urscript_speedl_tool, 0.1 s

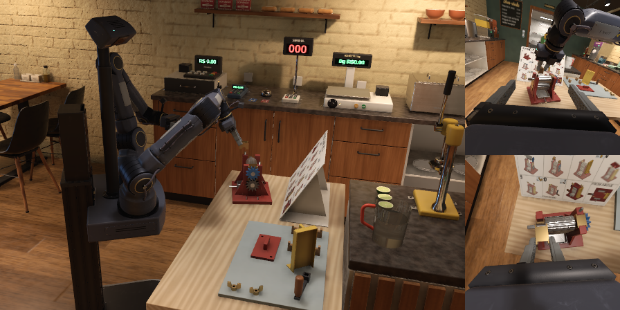R 49 663 1883, 50 87 0, 1 -1 -100, 27. L -181 620 1967, 94 7 -33, -33 -11 -94, 110. Base. Camera 886, 1 36 93, 100 -3 0

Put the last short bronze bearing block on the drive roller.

speedl(in_tool([-0.002, -0.013, -0.001, 0.00, 0.00, 0.00]), a=5) # right
rq_move(255) # right
speedl(in_tool([0.000, 0.000, 0.000, 0.00, 0.00, 0.00]), a=5) # left
rq_move(0) # left
set_base([0.000, 0.000, 0.00])
